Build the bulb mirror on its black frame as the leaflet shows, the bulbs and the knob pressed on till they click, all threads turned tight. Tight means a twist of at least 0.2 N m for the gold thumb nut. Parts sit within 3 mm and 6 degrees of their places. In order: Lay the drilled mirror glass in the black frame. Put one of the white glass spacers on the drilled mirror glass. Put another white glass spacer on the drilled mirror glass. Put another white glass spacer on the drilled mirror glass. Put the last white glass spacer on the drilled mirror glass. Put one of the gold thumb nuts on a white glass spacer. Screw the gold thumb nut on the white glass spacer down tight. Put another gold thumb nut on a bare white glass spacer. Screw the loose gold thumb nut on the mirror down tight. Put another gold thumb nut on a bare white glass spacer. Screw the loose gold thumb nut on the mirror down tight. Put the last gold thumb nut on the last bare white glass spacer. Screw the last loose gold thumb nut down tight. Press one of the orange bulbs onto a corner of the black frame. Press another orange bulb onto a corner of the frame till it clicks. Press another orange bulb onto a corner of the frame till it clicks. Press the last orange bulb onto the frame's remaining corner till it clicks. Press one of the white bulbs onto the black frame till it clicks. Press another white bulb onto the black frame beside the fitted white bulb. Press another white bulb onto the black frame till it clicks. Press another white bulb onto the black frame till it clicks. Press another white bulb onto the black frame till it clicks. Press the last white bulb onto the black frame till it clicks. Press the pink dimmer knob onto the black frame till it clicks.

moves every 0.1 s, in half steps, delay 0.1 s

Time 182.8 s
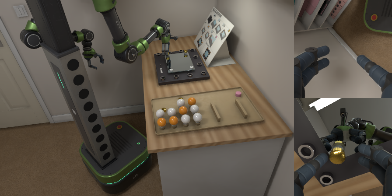C538 R514686611500600500473500404050t500466645i512533646m488533646e456638527 L388693610530592525430539440045t500532645i512469647m488470647e320611553

R503504514500396500500t500508498i500494499m500494499
R504504516502384500500t500505500i500496500m500496500
R501502512502380502500t500504501
R501500508502378502500t500503501i500497501m500497501
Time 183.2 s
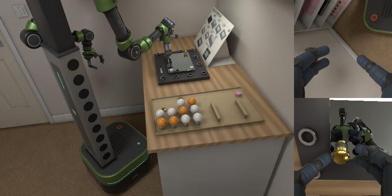C538 R515687612500600499525499403037t500473645i512527646m488527646e460636531 L388693610530592525430539440045t500532645i512469647m488470647e320611553

R498498504502378502500i500499500m500499500
R498498502502378502500t500509498i500493499m500494499
R498498500502378502500t500502500i500498500m500498500
R498496498502384502500t500508498i500494499m500494499
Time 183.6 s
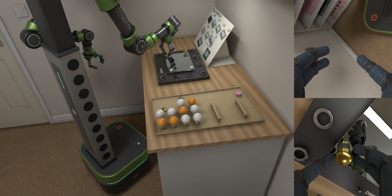C538 R515687613500600500579500439028t500478645i512523646m488523646e468632539 L388693610529592525430539440045t500532645i512469647m488470647e320611553

R498496498500414502500t500496501i500501501m500501501
hold
hold
hold
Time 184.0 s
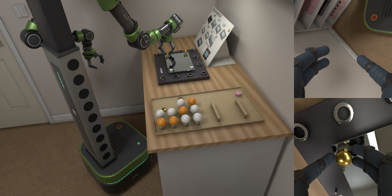C538 R515687613500600500598500479029t500477645i512522647m488522646e474628545 L388693610529592525430539440045t500532645i512469647m488470647e320611553

hold
hold
R498500498500502500500t500504500i500495500m500496500
R500500500500508500500t500505500m500495500
R500500500500530500500t500505500i500494500m500495500
